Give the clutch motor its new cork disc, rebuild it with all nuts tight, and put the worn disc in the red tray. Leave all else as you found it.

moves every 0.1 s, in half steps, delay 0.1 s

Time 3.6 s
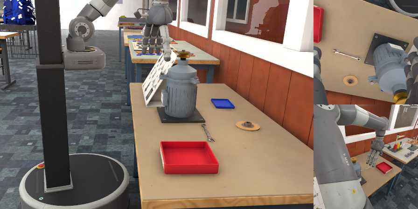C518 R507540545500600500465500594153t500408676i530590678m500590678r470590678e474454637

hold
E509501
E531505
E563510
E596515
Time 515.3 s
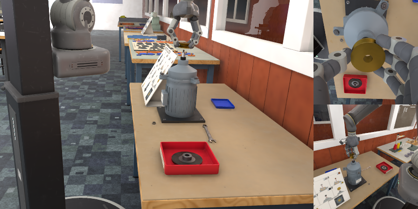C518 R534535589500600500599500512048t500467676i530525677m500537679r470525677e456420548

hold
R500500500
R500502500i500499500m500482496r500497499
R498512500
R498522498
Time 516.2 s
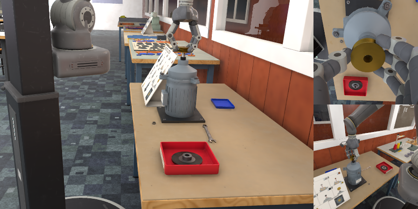C518 R534540589500600500599500512048t500467676i530525677m500537679r470525677e457421550

hold
hold
hold
R500508500
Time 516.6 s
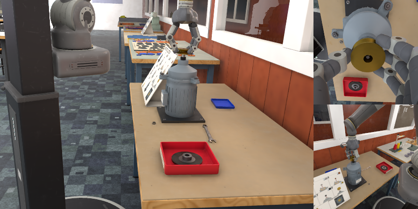C518 R534541589500600500599500512048t500467676i530525677m500537679r470525677e458421551

R500516500
R500516500e501504512
R498512500
R498506500
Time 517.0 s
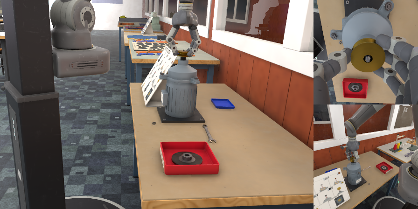C518 R534544589500600500599500512048t500467676i530525677m500537679r470525677e458422552

hold
hold
R500502500t500506499m500491499r500499500
Rt500499500i500499500m500499500r500499500
R498500500t500498500i500502500m500501500r500502500
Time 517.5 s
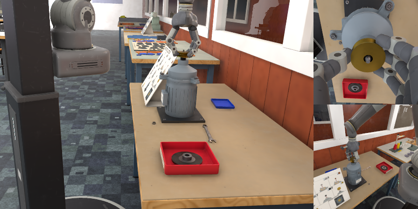C518 R534545589500600500599500512048t500467676i530525677m500537679r470525677e459422553

R500502500t500497500i500503500m500503500r500503500
Rt500497500i500505500m500503500r500504500
R500500500t500492500i500512501m500507500r500512501
Rt500485500i500520501m500516499r500520501
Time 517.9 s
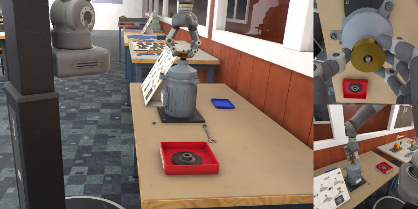C518 R534545589500600500599500512054t500464676i530527677m500541679r470528677e459422553

Rt500485500i500520501m500515499r500520501
Rm500507499
Rm500499500r500507500
Rm500496500
